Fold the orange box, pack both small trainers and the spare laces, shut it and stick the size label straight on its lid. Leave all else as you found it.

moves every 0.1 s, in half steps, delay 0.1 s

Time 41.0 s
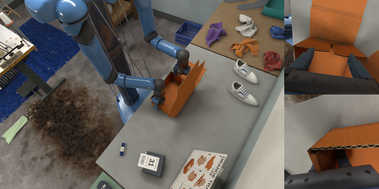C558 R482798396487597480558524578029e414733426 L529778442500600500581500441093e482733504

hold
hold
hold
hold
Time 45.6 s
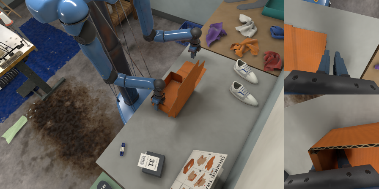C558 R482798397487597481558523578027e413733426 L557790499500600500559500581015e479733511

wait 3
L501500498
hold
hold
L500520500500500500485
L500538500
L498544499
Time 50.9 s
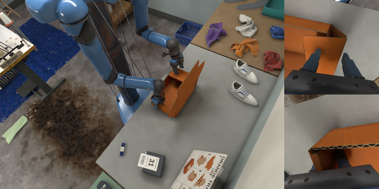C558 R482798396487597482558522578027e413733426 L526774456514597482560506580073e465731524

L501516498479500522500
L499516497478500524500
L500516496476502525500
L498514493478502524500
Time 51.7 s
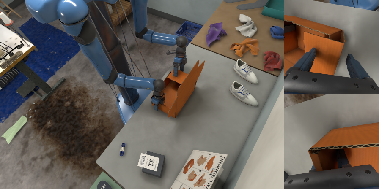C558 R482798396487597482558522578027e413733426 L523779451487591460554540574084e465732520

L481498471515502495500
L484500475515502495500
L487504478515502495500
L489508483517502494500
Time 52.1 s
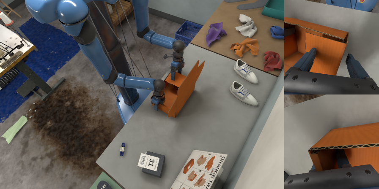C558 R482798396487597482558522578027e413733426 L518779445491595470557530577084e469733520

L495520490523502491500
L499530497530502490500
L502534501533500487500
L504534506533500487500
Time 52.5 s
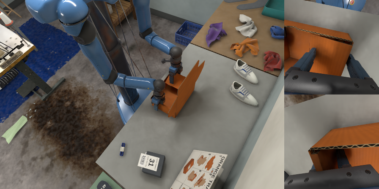C558 R482798396487597482558522578027e413733426 L517784444498599489559510580084e475733515

L508534512528500489500
L512532513521500491500
L509520510511500493500
hold
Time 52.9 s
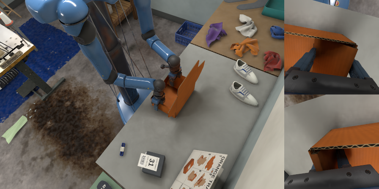C558 R482798396487597482558522578027e413733426 L519790446506600508559490580084e477733511

hold
hold
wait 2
L502502501502500501500
hold
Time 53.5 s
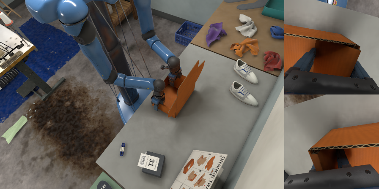C558 R482798396487597482558522578027e413733426 L519791446506599508559489580084e477733511

hold
L507506509505500498460
L514514518509500493460
R500508500 L516516521512500492460
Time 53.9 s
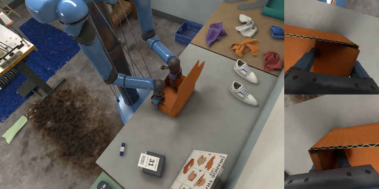C558 R482798396487597482558522579027e413733426 L520792448509599512558485580084e477733511

L516516521512500492500
L516516521512500492460
L516516521511500493460
L511512515507500494470
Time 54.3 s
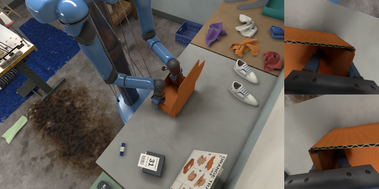C558 R483798397487597482558522579027e413733426 L523796452514597520557476578044e477733510

L505508508503500497500
L501506503
L499508502
hold
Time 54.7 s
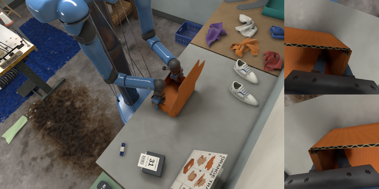C558 R483798397487597482558522579027e413733426 L524796453514597519557477579029e477733511

L500508500505500498494
L500510500
L500512500
L500520500
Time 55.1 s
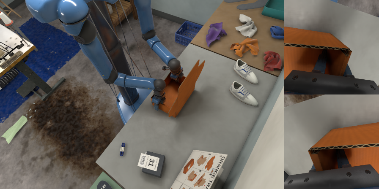C558 R483798397487597482558522579027e414733426 L524796453514597518557477579028e477733511

L500528500
L498532499
L497536501
L497536501
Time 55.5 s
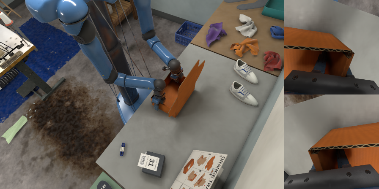C558 R483798397487597482558522579027e414733426 L524798453514597519557476579029e478733511

hold
hold
L497532501505500498510
L497532501505500498509
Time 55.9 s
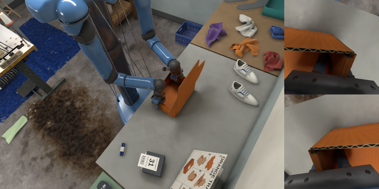C558 R483798397487597482558522578027e414733426 L524798453514597519557476579029e478733510

hold
hold
hold
hold
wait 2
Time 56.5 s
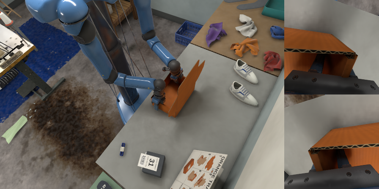C558 R483798397487597482558522578027e414733426 L524799453514597519557476578038e478733510

L500526500
L500516500
L500508500
L500506500
hold
L498506499
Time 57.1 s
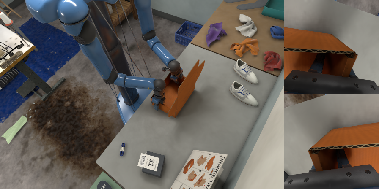C558 R483798397487597482558522578027e413733426 L524798453515597520557475578038e477733511

hold
R497508497494500504540 L498506499500500500540
R499506497494500504540 L500504500500500500540
R500502500494500504540 L500502500501500498540
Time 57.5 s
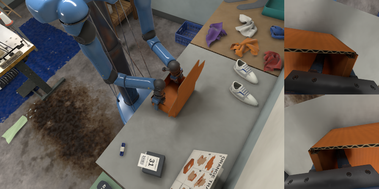C558 R483798397487597482558522578027e413733426 L524798453515597520557475578038e477733510

R500502500494500504540 L500502500501500498540
R502496501497500501540 L500496500500500500540
R501460503503500497534 L499460497494500504532
R501422503507500492500 L499422497489500507500
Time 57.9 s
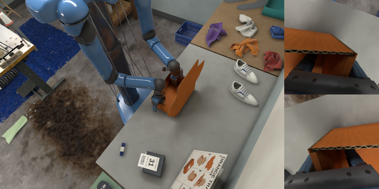C558 R483796397486597481558524578067e414733426 L524797453515597520557475578078e477733511

R496404500509500488500 L500404500485502507500
R487402495509500486500 L500402504483502504500
R476406484506500479500 L506406513478504500500
R466414476502502473500 L513410518474506495500
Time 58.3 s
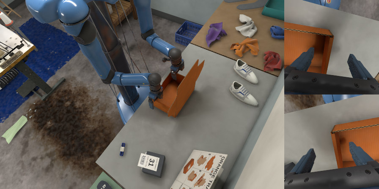C558 R481775396496599487559513579094e410733427 L524776453511599508559487580093e476733514

R457418471499504470500 L515416523471506491500
R457424471498504471500 L514426525472506489500
R472454483498502482500 L509456516482504491500
L503484503
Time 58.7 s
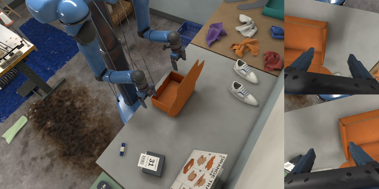C558 R472758390518597486562500578094e397732434 L527758458518597486563500578093e468732521

R501500498
hold
hold
hold
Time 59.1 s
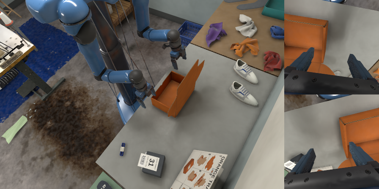C558 R472758390518597486562500578094e397732434 L528758458518597486563500578093e468732521

hold
R497498501 L497500503
R497500501
hold
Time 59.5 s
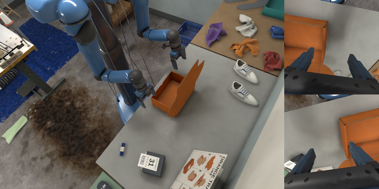C558 R472758390518597486562500578094e397732434 L527758458518597486562500578093e468732521

L501500498
hold
B500502500
B501508500
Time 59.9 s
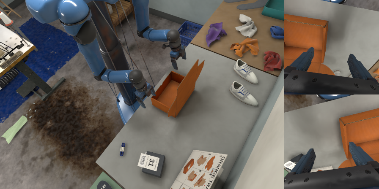C558 R472758390518597486562500578094e397732434 L527758458518597486562500578093e468732521

B502516501
B504524501
B505532501
B505540502
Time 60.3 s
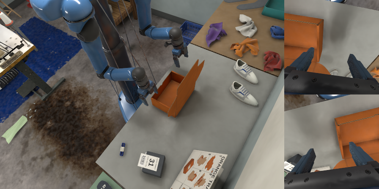C558 R479758397518597486562499578094e405732441 L534758465518597486562499578093e476732529

B505546503
B507551502
B507555502
B507558503
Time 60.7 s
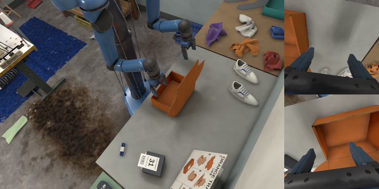C558 R494758411518597486562500579094e417732452 L549758479518597486562500579093e487732540

B508559503
B508560503
B508559503
B508558502
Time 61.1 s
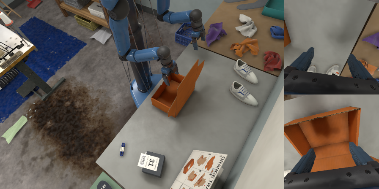C558 R514758430518597486561500579094e436732470 L568758499518597486561500579093e506732559

B507555502
B506550502
B506545502
B505539502
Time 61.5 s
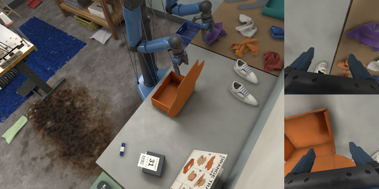C558 R532758447518597486561500580094e454732488 L586758517518597486561500580093e523732576

B504532502
B503524501
B502516501
B501508501
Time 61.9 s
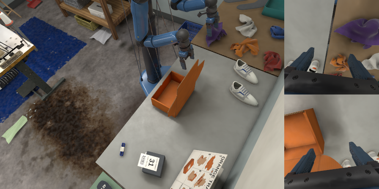C558 R542758458518597486560500580094e466732499 L596758527518597486560500580093e534732588

B503507500
B509515500
B517529501
B523540502
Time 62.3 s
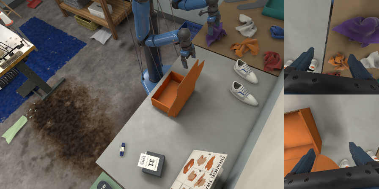C558 R547758459519597487560499580094e473732502 L600757529519597487560499580093e541732592

B526546502
B525546502
B523541501
B517531501
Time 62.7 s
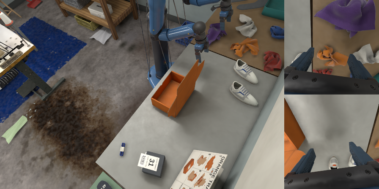C558 R570758470518597486560500580094e489732509 L623759540518597486560500580093e557732599

B509517501
hold
hold
hold
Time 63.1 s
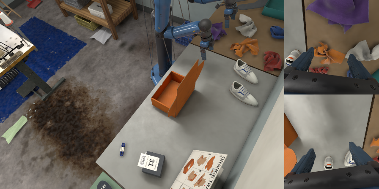C558 R575758472518597487559500580094e499732513 L628758542518597487559500580093e566732603

hold
hold
B500500500
R500508500e500508500 L500508500e500508500
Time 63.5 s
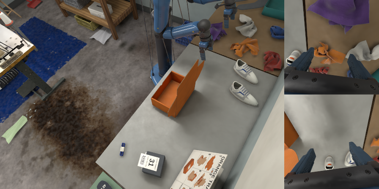C558 R575758472518597487559500580094e498732513 L628758542518597487559500580093e566732603

R496524499e500524500 L496522499e500524500
R496540499e500538500 L496538499e499538502
R498548499e497542501 L498548499e497542501
R502548501e497542501 L502550501e497542501
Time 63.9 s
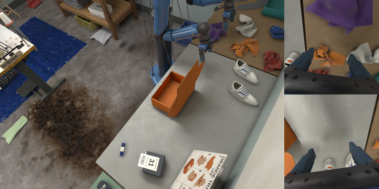C558 R574765472519597487559500580094e498737513 L627765542518597487559500580093e566737603

R504542501e500542500 L504542501e500542500
R502530501e505542498 L502530501e503542497
R498514499e505526498 L500514500e503526497
R498502499 L498502499
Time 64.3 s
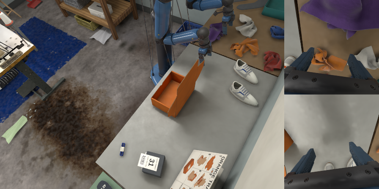C558 R575773472518597487559500580094e498747513 L628773542518597487559500580093e566747603

hold
hold
hold
R524502471499504502500 L507500458501506503500
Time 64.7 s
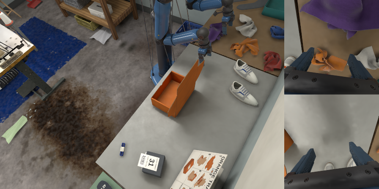C558 R575773472519597487559500580094e498747513 L627773542518597487559500580093e566747603

R549504439501508503500 L514500413501510503500
R561504425503510503500 L518500396501512503500
R561504425500510504500 L518502396500512504500
R557502428500510504500 L517502398502512505500
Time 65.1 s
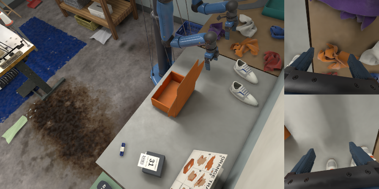C558 R586774457515598486565501576094e515748504 L631773521515598486566500575093e579748589

R554500431500510504500 L514498401501512503500
R553500433501510503500 L513498402501510503500
R556500431501510503500 L513500402501510503500
R557500429501510503500 L516500401501512503500
